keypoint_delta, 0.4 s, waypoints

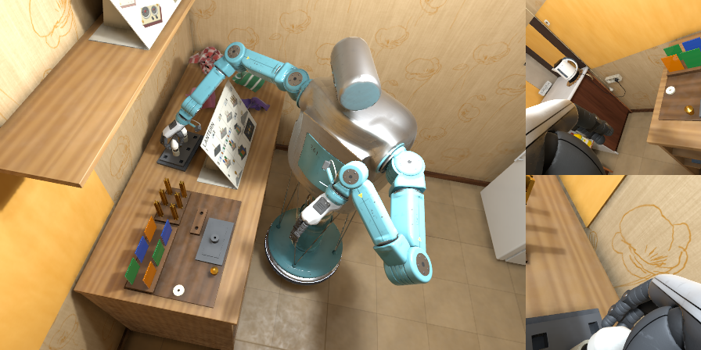R -327 1178 981, 0 100 0, -93 0 -36, 35, tips 15 22 125, 24 72 125, 6 72 126. L 193 884 444, 0 100 0, 77 0 64, 96, tips 15 12 123, 21 -106 124, 4 -106 125. Base. Camera 1271, 5 82 58, 100 -7 0

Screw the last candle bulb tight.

R500500500481500492519500507t500506499i500493500m500494499 L500500500 B500500500
